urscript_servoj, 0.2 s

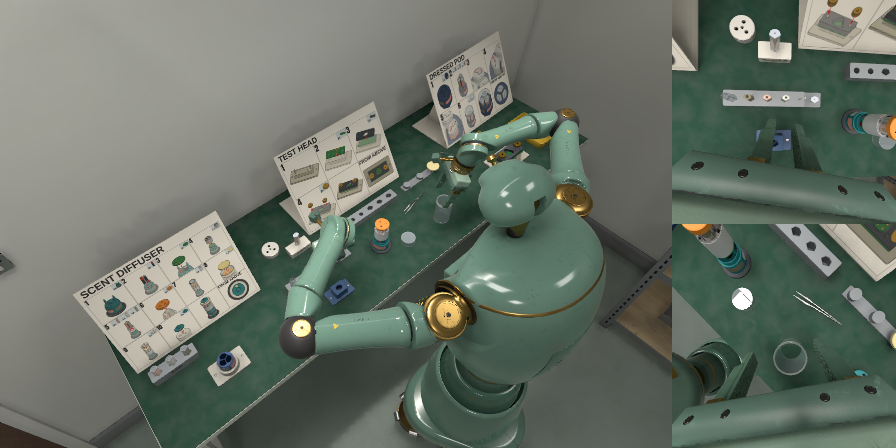R joints 107 58 -93 132 -115 85 -8, 415 -167 981, 16 27 -95, 84 -54 -1, 78. L joints 124 66 -108 128 -121 87 26, 465 263 1004, 34 -8 -94, -21 -98 0, 24. Torso joints 276. Base. Camera -145 656 2090, 50 -35 -79, -63 -78 -6
servoj([1.8732, 1.0153, -1.6266, 2.3007, -2.0028, 1.4879, -0.1376]) # right
rq_move(75) # right
servoj([2.1668, 1.1487, -1.8936, 2.2347, -2.1203, 1.5245, 0.4488]) # left
rq_move(200) # left
set_torso([0.276])
set_base([0.000, 0.000, 0.0000])

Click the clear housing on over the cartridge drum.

servoj([1.8584, 1.0766, -1.6427, 2.3143, -2.0061, 1.4759, -0.1996]) # right
servoj([2.1671, 1.1476, -1.8941, 2.2342, -2.1213, 1.5256, 0.4492]) # left
set_base([0.000, 0.000, -0.0001])
